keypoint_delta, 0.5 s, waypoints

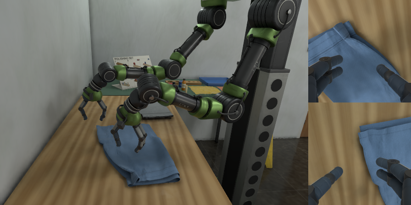R -280 415 925, -1 100 0, 99 1 14, 59, tips 0 -39 145, 12 37 147, -12 37 147. L -78 400 656, -1 100 0, -95 -1 31, 59, tips 0 39 146, 12 -38 146, -12 -37 147. Base. Camera 1312, 1 33 94, 100 -4 0

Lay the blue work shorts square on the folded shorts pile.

R543507432509503503518494499t500500500i500500500m500500500 L567510618522500542468501456t500500500i500500500m500500500
